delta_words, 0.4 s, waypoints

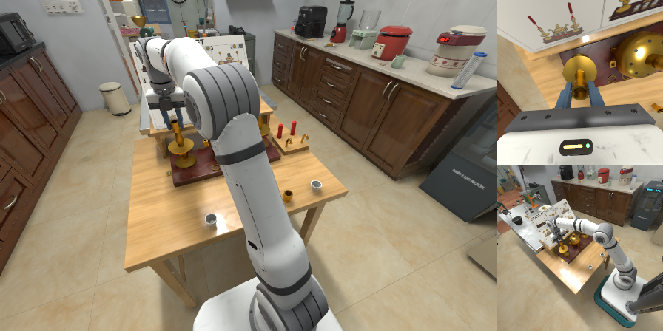R -255 356 587, 0 100 0, 98 0 17, 29. Base. Head -23 43. Camera 550, 0 68 73, 100 0 0

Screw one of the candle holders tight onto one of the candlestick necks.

R right 1 near 1 cw 52 close 29 B500500500
